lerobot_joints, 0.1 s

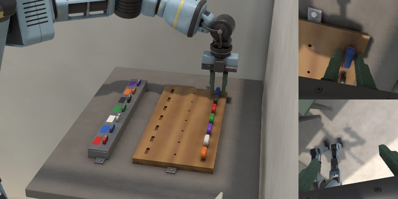R joints 28 127 27 123 -45 89 -138, 331 -320 332, 0 0 -100, 0 -100 0, 110. L joints -51 106 57 50 -73 76 -84, 434 729 43, 0 0 -100, 83 55 0, 26. Torso joints 400. Base. Camera 1327 -462 720, -64 63 -44, 70 72 1
{"right_j1.pos": 28.3, "right_j2.pos": 127.0, "right_j3.pos": 27.1, "right_j4.pos": 123.4, "right_j5.pos": -44.7, "right_j6.pos": 89.2, "right_j7.pos": -138.1, "right_grip.pos": 100, "left_j1.pos": -51.0, "left_j2.pos": 106.0, "left_j3.pos": 56.8, "left_j4.pos": 49.8, "left_j5.pos": -73.1, "left_j6.pos": 75.6, "left_j7.pos": -83.7, "left_grip.pos": 23, "t1.pos": 400.1, "forward.pos": 0.0, "left.pos": 0.0, "turn_left.pos": 0.0}

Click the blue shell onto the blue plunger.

{"right_j1.pos": 28.3, "right_j2.pos": 127.0, "right_j3.pos": 27.1, "right_j4.pos": 123.4, "right_j5.pos": -44.7, "right_j6.pos": 89.2, "right_j7.pos": -138.1, "right_grip.pos": 100, "left_j1.pos": -51.0, "left_j2.pos": 106.0, "left_j3.pos": 56.8, "left_j4.pos": 49.7, "left_j5.pos": -73.0, "left_j6.pos": 75.6, "left_j7.pos": -83.8, "left_grip.pos": 0, "t1.pos": 400.1, "forward.pos": 0.0, "left.pos": 0.0, "turn_left.pos": 0.0}
